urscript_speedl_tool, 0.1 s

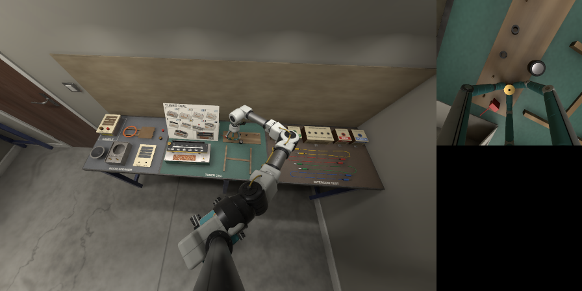R 117 1060 622, 0 100 0, -12 0 -99, 19, tips 0 -15 198, 14 8 199, -14 8 199. Base. Head -35 62. Camera 1080, 0 89 46, 100 0 0

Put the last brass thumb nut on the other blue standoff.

speedl(in_tool([0.001, 0.010, -0.041, -0.02, 0.00, -0.26]), a=5)
rq_move(250)
set_thumb([0.000, 0.000, 0.000])
set_index([0.000, 0.000, 0.000])
set_middle([0.000, 0.000, 0.000])
set_base([0.000, 0.000, 0.00])
set_head([0.00, 0.00])
